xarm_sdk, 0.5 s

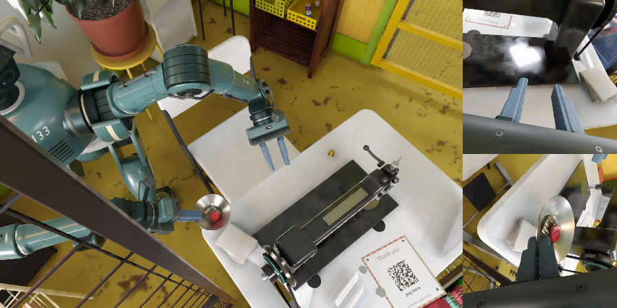R 342 356 908, 3 76 -65, 2 65 76, 3. L 257 611 911, 83 10 -55, 12 -99 -1, 34. Camera 613 447 1768, -44 5 -90, 24 97 -7
right.set_servo_cartesian([342.2, 355.9, 907.6, 130.3, 0.4, 178.0])
right.set_gripper_position(27)
left.set_servo_cartesian([257.2, 610.9, 910.9, -179.2, -56.7, 6.0])
left.set_gripper_position(260)

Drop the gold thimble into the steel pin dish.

right.set_servo_cartesian([342.5, 355.9, 907.8, 130.1, 0.4, 178.0])
right.set_gripper_position(3)
left.set_servo_cartesian([189.1, 754.6, 875.4, -180.8, -58.3, 46.4])
